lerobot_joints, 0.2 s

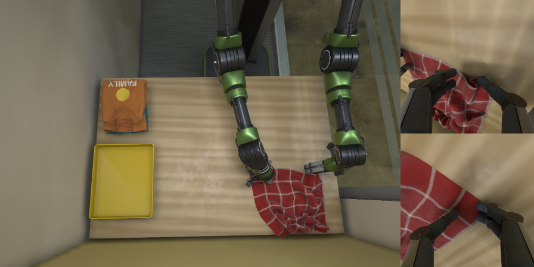R joints -10 39 54 30 -57 135, 746 -49 19, 7 7 -100, -69 -72 -10, 32, tips 0 -25 146, 12 24 147, -12 24 147. L joints -1 42 52 -16 -87 -87, 737 181 28, 13 -41 -90, 4 91 -41, 39, tips 0 28 146, 12 -27 147, -12 -27 147. Torso joints 557. Base. Camera 807 -305 1093, -22 2 -97, 3 100 1
{"right_j1.pos": -10.0, "right_j2.pos": 39.1, "right_j3.pos": 54.0, "right_j4.pos": 29.9, "right_j5.pos": -57.2, "right_j6.pos": 135.5, "right_grip.pos": 26, "right_thumb_x.pos": 0.0, "right_thumb_y.pos": -25.1, "right_thumb_z.pos": 145.6, "right_index_x.pos": 11.5, "right_index_y.pos": 24.2, "right_index_z.pos": 146.6, "right_middle_x.pos": -11.5, "right_middle_y.pos": 24.3, "right_middle_z.pos": 146.9, "left_j1.pos": -1.2, "left_j2.pos": 42.2, "left_j3.pos": 52.4, "left_j4.pos": -16.2, "left_j5.pos": -87.4, "left_j6.pos": -87.2, "left_grip.pos": 31, "left_thumb_x.pos": 0.0, "left_thumb_y.pos": 28.2, "left_thumb_z.pos": 145.6, "left_index_x.pos": 11.5, "left_index_y.pos": -27.4, "left_index_z.pos": 146.7, "left_middle_x.pos": -11.5, "left_middle_y.pos": -27.5, "left_middle_z.pos": 147.0, "t1.pos": 557.2, "forward.pos": 0.0, "left.pos": 0.0, "turn_left.pos": 0.0}

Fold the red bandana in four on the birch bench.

{"right_j1.pos": -9.9, "right_j2.pos": 38.8, "right_j3.pos": 53.9, "right_j4.pos": 30.3, "right_j5.pos": -56.7, "right_j6.pos": 135.0, "right_grip.pos": 26, "right_thumb_x.pos": 0.0, "right_thumb_y.pos": -25.2, "right_thumb_z.pos": 145.5, "right_index_x.pos": 11.5, "right_index_y.pos": 24.7, "right_index_z.pos": 147.2, "right_middle_x.pos": -11.5, "right_middle_y.pos": 25.2, "right_middle_z.pos": 146.9, "left_j1.pos": -1.2, "left_j2.pos": 42.2, "left_j3.pos": 52.1, "left_j4.pos": -15.9, "left_j5.pos": -87.2, "left_j6.pos": -87.1, "left_grip.pos": 33, "left_thumb_x.pos": 0.0, "left_thumb_y.pos": 31.1, "left_thumb_z.pos": 146.0, "left_index_x.pos": 11.5, "left_index_y.pos": -27.1, "left_index_z.pos": 146.6, "left_middle_x.pos": -11.5, "left_middle_y.pos": -27.6, "left_middle_z.pos": 146.9, "t1.pos": 556.6, "forward.pos": 0.0, "left.pos": -0.1, "turn_left.pos": 0.0}
